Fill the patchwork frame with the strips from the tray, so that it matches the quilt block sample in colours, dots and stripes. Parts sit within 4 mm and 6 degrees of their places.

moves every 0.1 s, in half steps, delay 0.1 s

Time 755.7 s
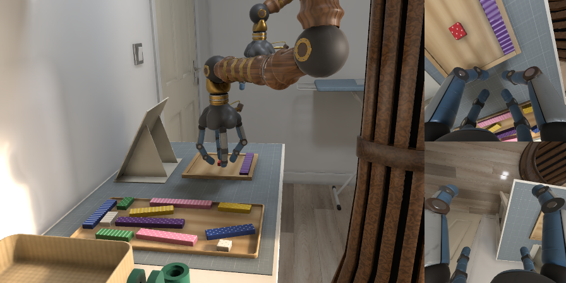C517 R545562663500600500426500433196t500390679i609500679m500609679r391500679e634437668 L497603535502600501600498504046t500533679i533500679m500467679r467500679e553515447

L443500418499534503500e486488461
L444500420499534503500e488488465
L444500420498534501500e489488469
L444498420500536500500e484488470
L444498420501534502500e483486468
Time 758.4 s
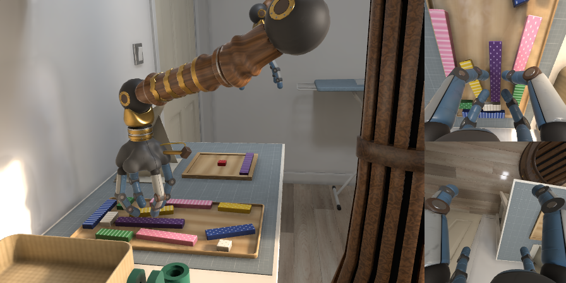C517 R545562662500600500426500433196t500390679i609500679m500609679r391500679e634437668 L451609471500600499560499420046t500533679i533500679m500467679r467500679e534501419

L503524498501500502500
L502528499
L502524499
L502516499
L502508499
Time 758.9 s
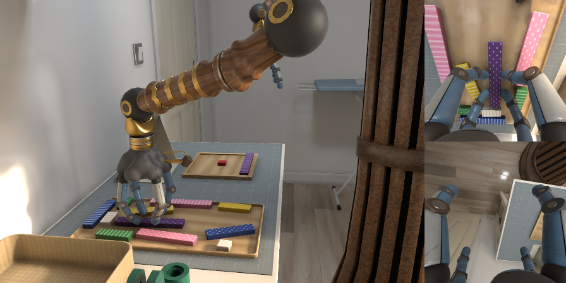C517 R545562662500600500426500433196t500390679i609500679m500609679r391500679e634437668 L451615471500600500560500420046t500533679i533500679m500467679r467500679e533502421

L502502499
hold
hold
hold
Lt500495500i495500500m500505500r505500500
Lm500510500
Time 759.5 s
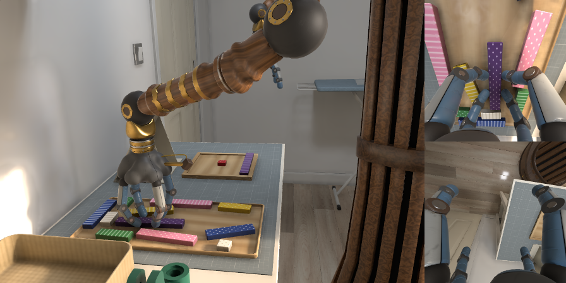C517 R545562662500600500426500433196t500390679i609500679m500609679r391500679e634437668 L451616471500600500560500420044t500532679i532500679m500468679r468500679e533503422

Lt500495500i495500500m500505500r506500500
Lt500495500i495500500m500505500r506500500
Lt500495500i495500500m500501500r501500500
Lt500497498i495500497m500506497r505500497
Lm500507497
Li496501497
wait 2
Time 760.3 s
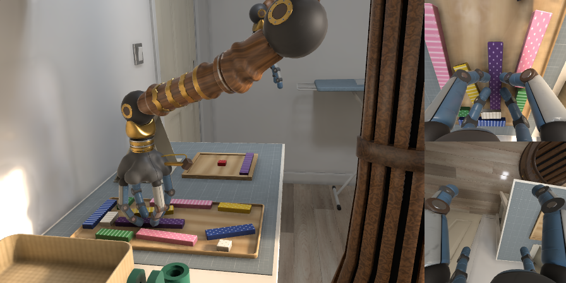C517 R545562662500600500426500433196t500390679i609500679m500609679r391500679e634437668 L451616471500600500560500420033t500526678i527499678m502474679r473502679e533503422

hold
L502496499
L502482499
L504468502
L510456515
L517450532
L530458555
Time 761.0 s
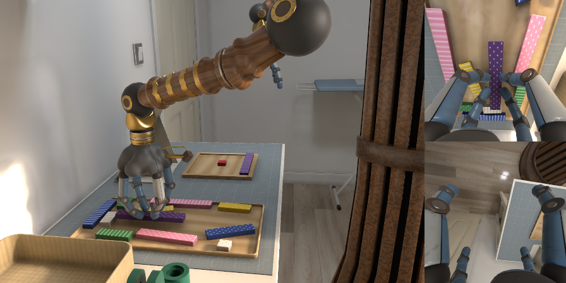C517 R545562662500600500426500433196t500390679i609500679m500609679r391500679e634437668 L453609473499600500560500420032t500526678i527499678m502474679r473502678e535502419

L542472577499502498500e501510516
L547484591e496516527
L547492591
L549496590501502497500
L549498590
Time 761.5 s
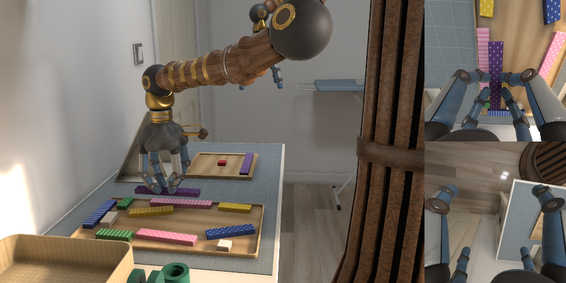C517 R545562662500600500426500433196t500390679i609500679m500609679r391500679e634437668 L464603496500600499559500419032t500526678i527499678m502474679r473502678e536506427

L549500590
L547498591500502500500e495522549
L547498591e493522551
L547498591e497524557
L549498590e501524562
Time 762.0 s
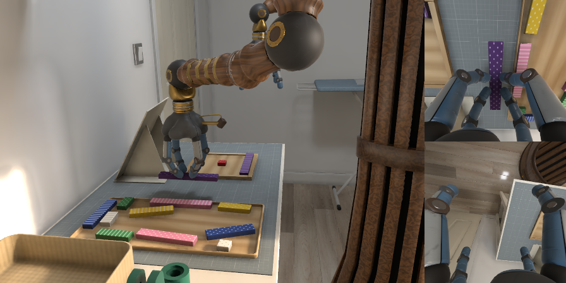C517 R545562662500600500426500433196t500390679i609500679m500609679r391500679e634437668 L475603518500600499558499418032t500526678i527499678m502474679r473502678e536511437

L548500589500502500500e503522565
L546502590e504520570
L546504587
L541512576500502500500
L531518561
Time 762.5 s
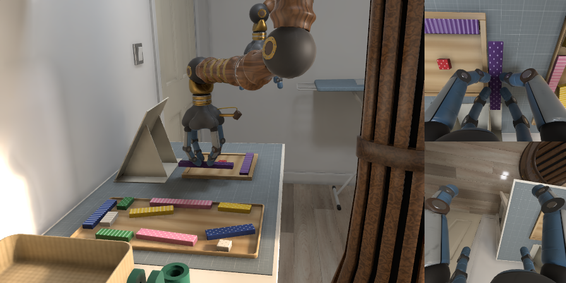C517 R545562663500600500426500433196t500390679i609500679m500609679r391500679e634437668 L489604546501600499557499418032t500526678i527499678m502474679r473502678e537517457

L521522539
L512522518502500499500
L506512506
hold
hold
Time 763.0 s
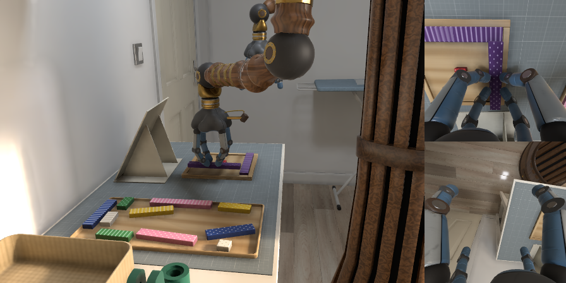C517 R545562663500600500426500433196t500390679i609500679m500609679r391500679e634437668 L493609554501600499556498417032t500526678i527499678m502474679r473502678e539518463

hold
L499500498
hold
L499502498499500498500
L497504499497500495500
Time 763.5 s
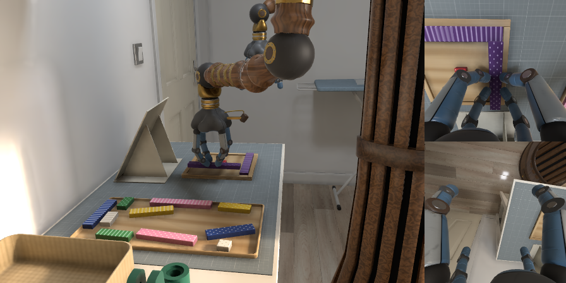C517 R545562663500600500426500433196t500390679i609500679m500609679r391500679e634437668 L493609554501600499556498417032t500526678i527499678m502474679r473502678e539518463

L496508501496500493500
L497514499497500495500
L499516498499500496500
L501514497
L501510497
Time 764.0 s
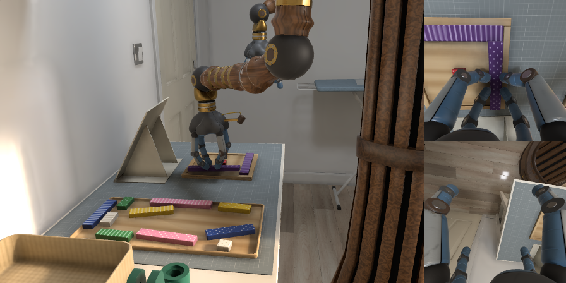C517 R545562663500600500426500433196t500390679i609500679m500609679r391500679e634437668 L492613554507600497556493417032t500526678i527499678m502474679r473502678e540519469

L496504498
L494502499499500503500
L499506498501500504500
L502506496502500506500
L503504491502500506500
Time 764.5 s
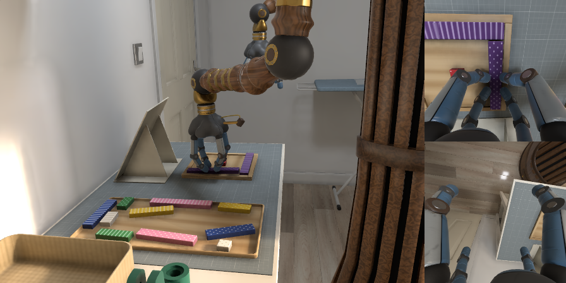C517 R545562663500600500426500433196t500390679i609500679m500609679r391500679e634437668 L492615554504600497556495417032t500526678i527499678m502475679r473502678e540519468

L503502491
hold
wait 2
Lt500501500i499501500m498501499r501498500
Lt500504500i503501500m498496499r497498500
Lt500506501i506501501m498493500r494498501
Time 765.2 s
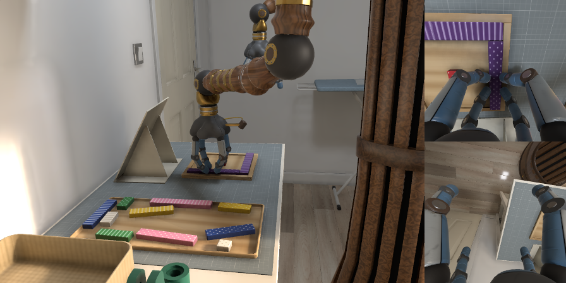C517 R545562663500600500426500433196t500390679i609500679m500609679r391500679e634437668 L492615554502600497556497417032t500526678i527499678m502474679r473502678e539519466

Li506502501m497493501
Lm498495501
hold
Lt500501500m500499500
hold
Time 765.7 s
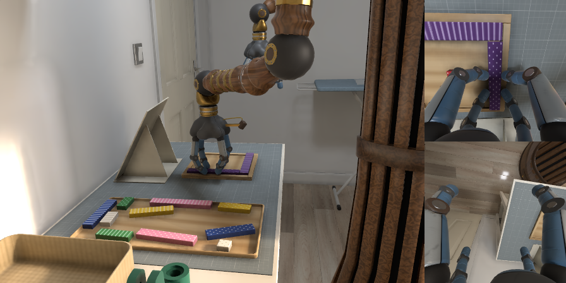C517 R545562663500600500426500433196t500390679i609500679m500609679r391500679e634437668 L492615553502600497556496417046t500533679i533500679m500467679r468500679e539519466

hold
hold
hold
L499500496
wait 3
L499484498m500501500
L498468494
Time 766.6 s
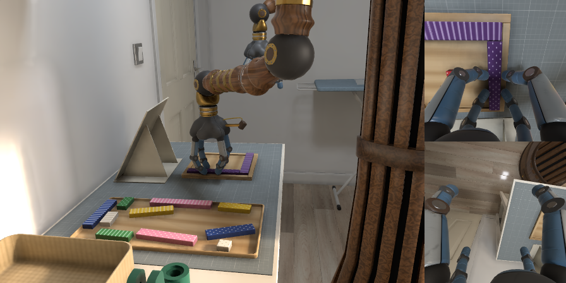C517 R545562663500600500426500433196t500390679i609500679m500609679r391500679e634437668 L492615553502600497556496417046t500533679i533500679m500467679r468500679e539519466

L493458478e490496478
L484456458
L473462434
L464472414501500502500
L460484401
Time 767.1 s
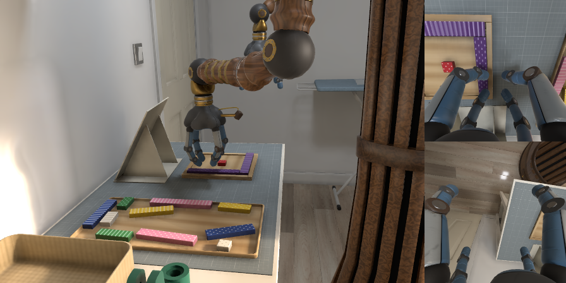C517 R545562663500600500426500433196t500390679i609500679m500609679r391500679e634437668 L487604543502600498556497417045t500533679i533500679m500468679r468500679e537517456

L459494400503500501500e492478428
L459500403e493476432
L459500403e496476440
L460502401501500502500
L462506405
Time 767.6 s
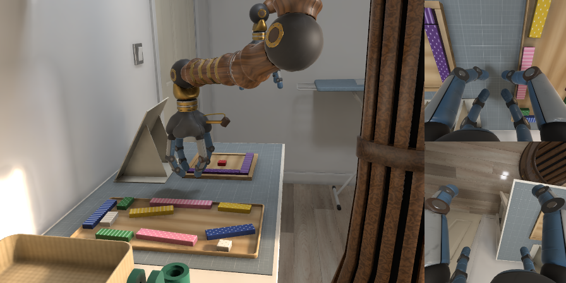C517 R545562662500600500426500433196t500390679i609500679m500609679r391500679e634437668 L475603513500600499556499417045t500533679i533500679m500468679r467500679e536509433

L466512417
L473520431
L484524458501500502500
L492522477
L498512489
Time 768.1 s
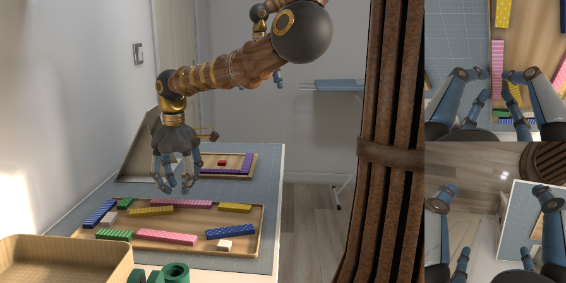C517 R545562662500600500426500433196t500390679i609500679m500609679r391500679e634437668 L468609498500600500556500417045t500533679i533500679m500468679r467500679e537506426

hold
hold
hold
hold
L501512497e490502507
L499526498e489506512
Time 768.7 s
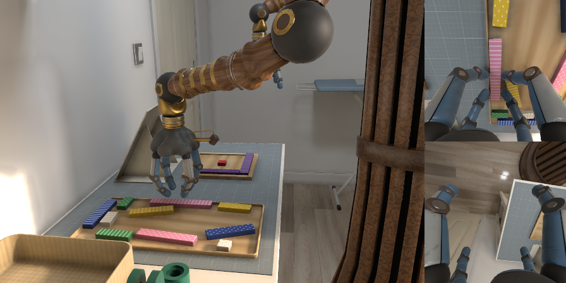C517 R545562662500600500426500433196t500390679i609500679m500609679r391500679e634437668 L468609498500600500556500417045t500533679i533500679m500468679r467500679e537506426

L499528498
L502524499500500500500
L502516499
L502510499
L502504499
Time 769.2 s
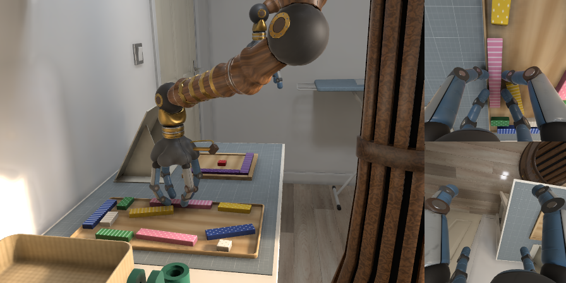C517 R545562662500600500426500433196t500390679i609500679m500609679r391500679e634437668 L468616497500600500556500417045t500533679i533500679m500468679r468500679e536507428

hold
Li500499500
hold
Lt500497500i497500500m500503500r503500500
Lt500495500i495500500m500505500r506500500
Lt500495500i495500500m500505500
Lt500495500i495500500m500505500r506500500
Lt500495500i494500500m500506500r501500500
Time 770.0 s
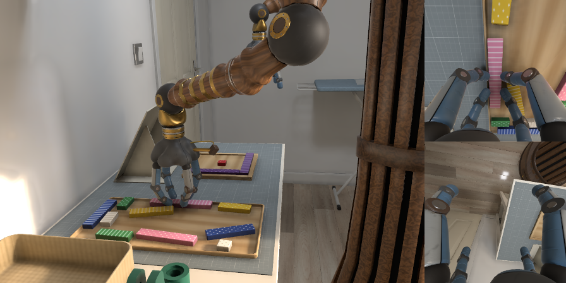C517 R545562662500600500426500433196t500390679i609500679m500609679r391500679e634437668 L468616497500600500556500417037t500528679i529500679m500471679r472500680e536507428

Lt500498499i496500498m500504498r505500498
Lt500498498i495500497m500505497r506500497
hold
hold
L502500499
hold
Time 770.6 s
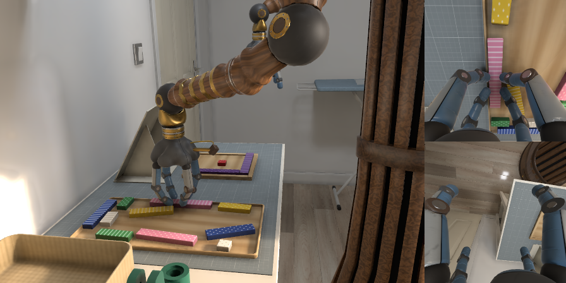C517 R545562662500600500426500433196t500390679i609500679m500609679r391500679e634437668 L468616497500600500556500417034t500526678i527499679m501473679r473501679e536507428

hold
L502498499
L502496499
L502484499
L501468502
L502456513502492499500
L506454527500484500500
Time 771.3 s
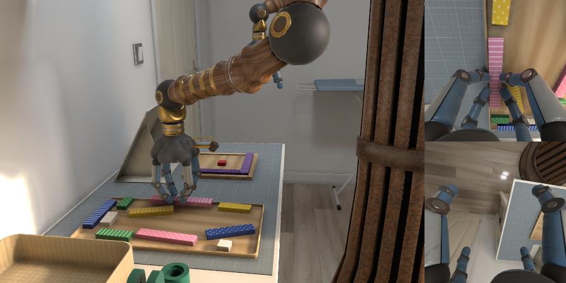C517 R545562662500600500426500433196t500390679i609500679m500609679r391500679e634437668 L468611498500600500557500418033t500526678i527499678m502473678r474502679e537507427

L509462545500474500500
L510472561500468500500e507526550
L510482565499466498500e506526559
L510488565499464498500
L510494565500464500500
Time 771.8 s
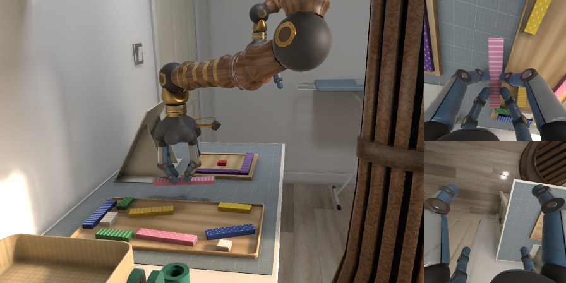C517 R545562663500600500426500433196t500390679i609500679m500609679r391500679e634437668 L470603513501600500577500437033t500526678i527499678m502473678r474502679e540512440

L512498564500466500500
L511498563500466500500
L509498564500464500500
L510498565500464500500
L510498565500466500500
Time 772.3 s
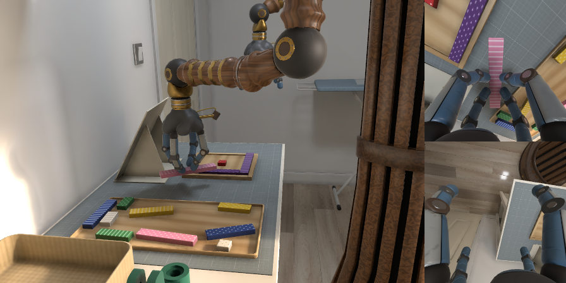C517 R545562662500600500426500433196t500390679i609500679m500609679r391500679e634437668 L472603531501600500594499467033t500526678i527499678m502473678r474502679e543517457

L512498564500466500500
L511500563500464500500
L509498564500464500500
L510498565500466500500
L509498564500466500500
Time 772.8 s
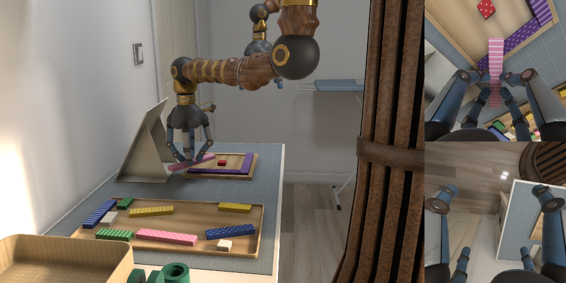C517 R545562663500600500426500433196t500390679i609500679m500609679r391500679e634437668 L475603550501600500600499500033t500526678i527499678m502473678r474502679e543520473

L511498563500464500500
L512498564501464502500
L509500564501466502500
L508504562502466499500
L510506561502466499500
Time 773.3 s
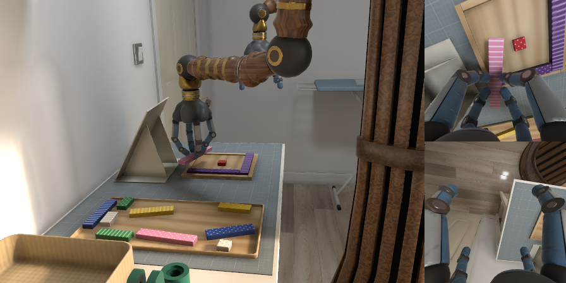C517 R545562663500600500426500433196t500390679i609500679m500609679r391500679e634437668 L477603566501600500595499531033t500526678i527499678m502473678r474502679e543520485

L509512557500470500500
L507516546500474500500
L506518530501482502500
L504518517501490502500
L503510505
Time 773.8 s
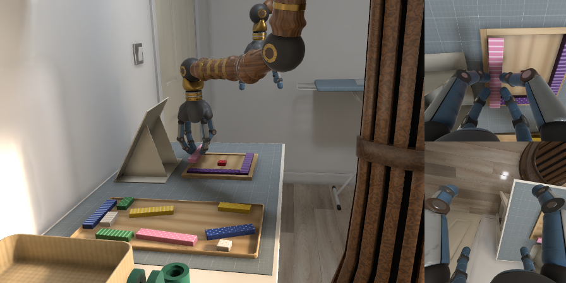C517 R545562663500600500426500433196t500390679i609500679m500609679r391500679e634437668 L479608581501600500583499555033t500526678i527499678m502473678r474502679e542518500

L500502500
hold
hold
L499502496503498498500
L497508492
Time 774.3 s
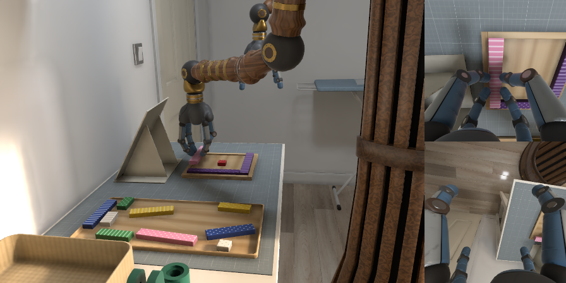C517 R545562663500600500426500433196t500390679i609500679m500609679r391500679e634437668 L479609582501600501583498556033t500526678i527499678m502473678r474502679e542518500

L499510491
L499510496
L501510497
L499508498
L501508497
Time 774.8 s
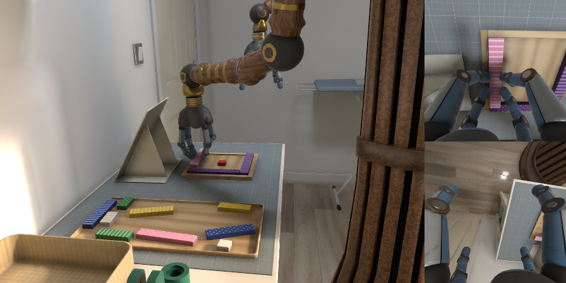C517 R545562663500600500426500433196t500390679i609500679m500609679r391500679e634437668 L479612581502600502582497557033t500526678i527499678m502473678r474502679e542518500

L501506497
L498506497
L496506498
L496506498
L497504499
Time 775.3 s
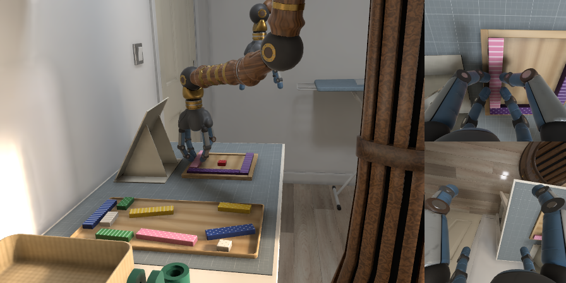C517 R545562663500600500426500433196t500390679i609500679m500609679r391500679e634437668 L479614581502600502582497557033t500526678i527499678m502473678r474502679e541517501

L499502498
hold
hold
Li498501499m498502499r503498498
Lt500502500i501501500m498499500r500498499
Lt500505500i505501500m498495500r495498499
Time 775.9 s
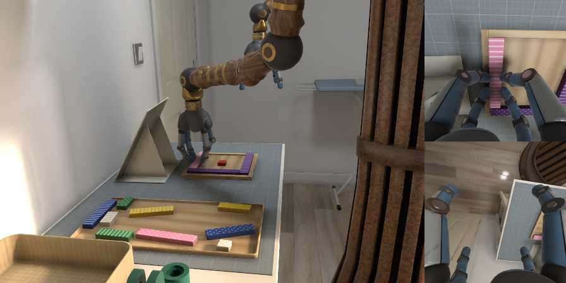C517 R545562663500600500426500433196t500390679i609500679m500609679r391500679e634437668 L478615581502600502582497557033t500527678i527499678m502473678r473502679e541517502

Lt500506501i506501501m498494501r494498500
Lm499494501r494498501
Lr497499501
Lm500499500
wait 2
L501484497
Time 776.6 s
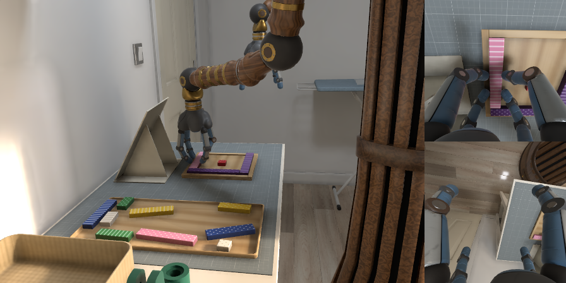C517 R545562663500600500426500433196t500390679i609500679m500609679r391500679e634437668 L478615581502600502582497557046t500533679i532500679m500467679r467500679e541517501

L498470494
L497458478500508500500
L496454455500516500500
L494462430502524499500
L490474410500532500500
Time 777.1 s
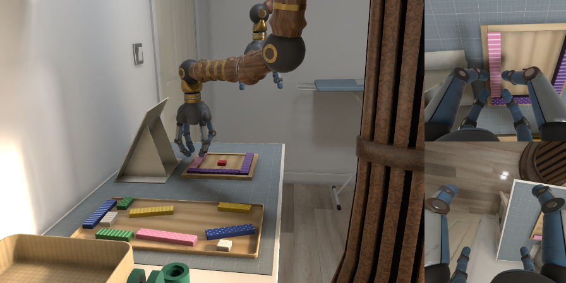C517 R545562663500600500426500433196t500390679i609500679m500609679r391500679e634437668 L478605575502600502587498550046t500533679i532500679m500467679r467500679e542519491

L487486402500536500500
L489494401500536500500
L487500402500536500500e499500426
L489500404500534500500
L490500406500534500500
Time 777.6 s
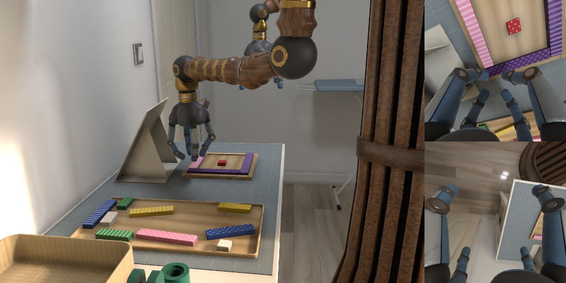C517 R545562663500600500426500433196t500390679i609500679m500609679r391500679e634437668 L475603549501600502598498518046t500533679i532500679m500467679r467500679e543519468

L490500403500536500500
L490500403500536500500
L490500403500534500500
L490500403500534500500e494480427
L490500403500534500500e490476425
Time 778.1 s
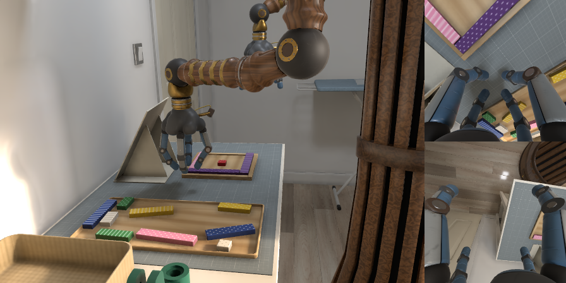C517 R545562663500600500426500433196t500390679i609500679m500609679r391500679e634437668 L472603523501600502599499484046t500533679i532500679m500467679r467500679e543515446

L489500404500534500500e492472428
L490500406500536500500e494470430
L491498405498536501500e491466429
L491498405500534500500e490462427
L491500405500534500500
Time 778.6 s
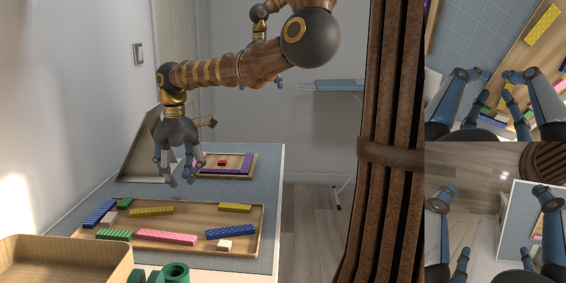C517 R545562662500600500426500433196t500390679i609500679m500609679r391500679e634437668 L469603497501600500588499452046t500533679i532500679m500467679r467500679e542505424

L491500405500534500500
L491500405500534500500
L491500405500536500500
L491502405500536500500e484448436
L491504407501534502500e483448442
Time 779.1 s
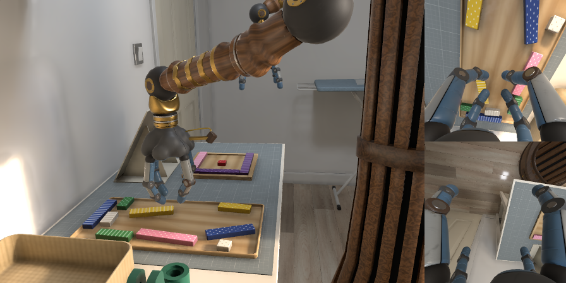C517 R545562662500600500426500433196t500390679i609500679m500609679r391500679e634437668 L467603473501600500569499428046t500533679i532500679m500467679r467500679e540495409

L493510418501530502500
L495518431500524500500
L497522456500516500500
L499520477500508500500
L502512489500504500500
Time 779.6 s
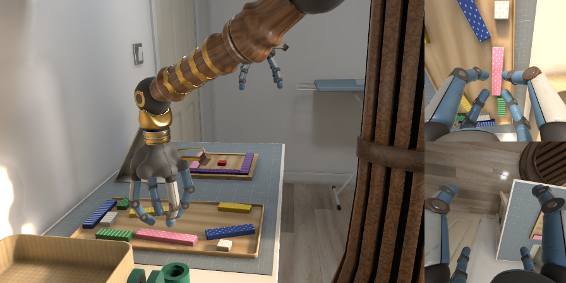C517 R545562662500600500426500433196t500390679i609500679m500609679r391500679e634437668 L464608453501600500548500412046t500533679i532500679m500467679r467500679e536485399

L502502496
hold
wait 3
L503498501
hold
hold
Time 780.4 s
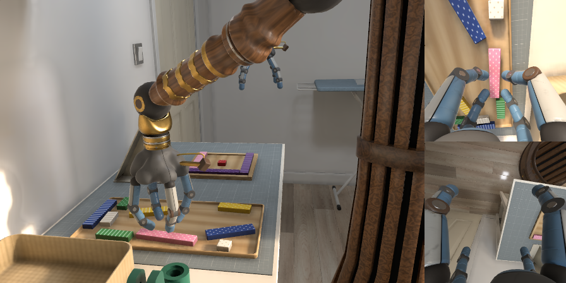C517 R545562662500600500426500433196t500390679i609500679m500609679r391500679e634437668 L464609452501600500547500411046t500533679i532500679m500467679r467500679e536485399

hold
L503514501
L502530503499500503500
L502532503
L503524501
L502516499
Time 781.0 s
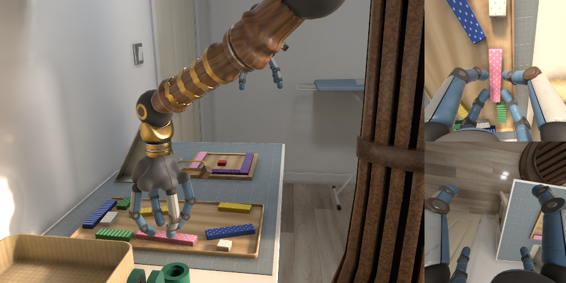C517 R545562662500600500426500433196t500390679i609500679m500609679r391500679e634437668 L464615452500600500547500411046t500533679i532500679m500467679r467500679e535488401

L502508499
L502502499
hold
hold
Lt500494500i494500500m500505500r506500500
hold
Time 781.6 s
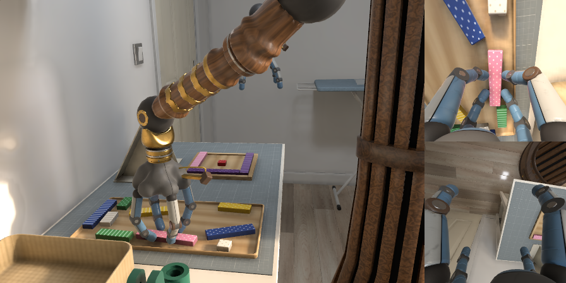C517 R545562662500600500426500433196t500390679i609500679m500609679r391500679e634437668 L464617452500600500547500411044t500531679i532500679m500468679r468500679e535488402

Lt500494500i494500500m500505500r506500500
Lt500498498i496500498m500503498r503500498
Lt500497498i495501497m500504497r504500497
hold
Lt500496499i495501498m499505499r505500498
Lm499505499
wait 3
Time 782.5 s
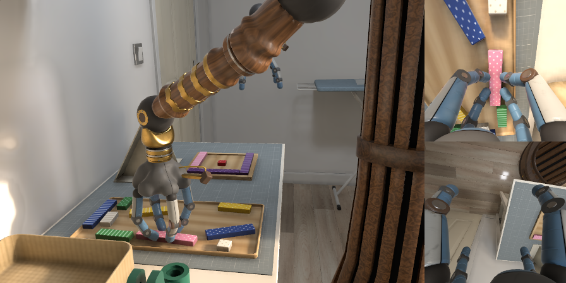C517 R545562662500600500426500433196t500390679i609500679m500609679r391500679e634437668 L464616452500600500547500411035t500527679i527499679m501472679r473501678e535488402

L502496499
L502484499
L502470503
L507456514
L512450533
L520456561e496504505
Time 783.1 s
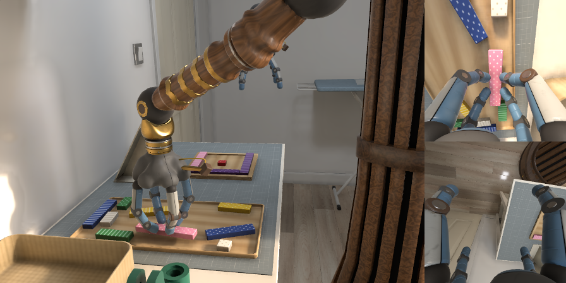C517 R545562662500600500426500433196t500390679i609500679m500609679r391500679e634437668 L465609455499600500547500411034t500526678i527499679m501473678r473502678e537486400

L526470586500498500500e492518520
L530484598
L531492600499498498500
L530496598
L530498598500498500500
